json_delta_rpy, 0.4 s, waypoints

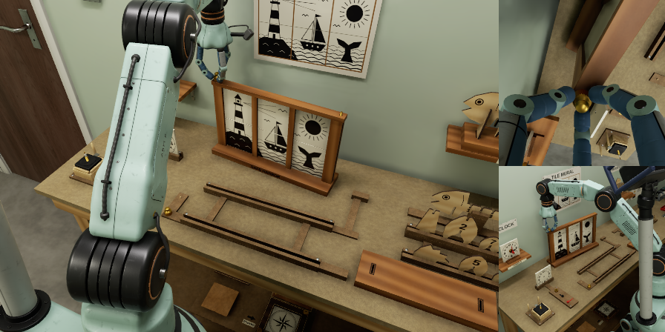R 572 155 262, 0 1 -100, -99 16 0, 18, tips 0 -17 147, 15 8 147, -14 9 147. Base. Camera -248 -314 754, 68 31 -66, 40 -91 -1

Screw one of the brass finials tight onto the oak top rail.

{"arm": {"position": {"x": -0.2, "y": 0.0, "z": 0.4}, "rotation": {"roll": 0.0, "pitch": 0.0, "yaw": 6.4}, "grip": 0.00, "thumb": {"thumb_x": 0.0, "thumb_y": 7.3, "thumb_z": -3.3}, "index": {"index_x": -9.8, "index_y": -5.8, "index_z": -5.4}, "middle": {"middle_x": 9.1, "middle_y": -5.2, "middle_z": -4.3}}, "base": {"forward": -0.1, "left": -0.1, "turn_left": 0.0}}
